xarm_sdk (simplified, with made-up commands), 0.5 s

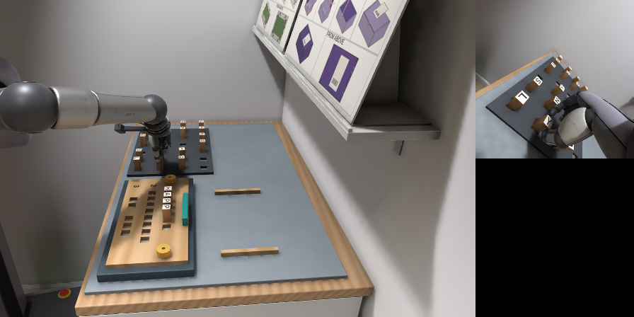R 457 -103 58, 0 0 -100, 28 96 0, 16, tips 12 19 104, 13 59 105, 6 37 62, -9 33 55. Base. Camera 389 -1061 552, 26 84 -47, 96 -28 3
arm.set_servo_cartesian([457.4, -103.4, 57.5, -179.9, -0.2, 163.8])
arm.set_gripper_position(172)
arm.move_thumb(12.4, 19.0, 104.4)
arm.move_index(13.0, 59.2, 105.3)
arm.move_middle(5.5, 36.8, 62.4)
arm.move_ring(-8.6, 33.4, 55.2)
base.move(0.0, 0.0, 0.0)

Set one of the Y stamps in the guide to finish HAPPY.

arm.set_servo_cartesian([457.5, -104.3, 50.5, -180.0, -0.2, 164.2])
arm.set_gripper_position(133)
arm.move_thumb(12.4, 22.5, 104.4)
arm.move_index(12.0, 55.7, 105.3)
arm.move_middle(5.5, 36.9, 62.5)
arm.move_ring(-8.7, 33.4, 55.3)
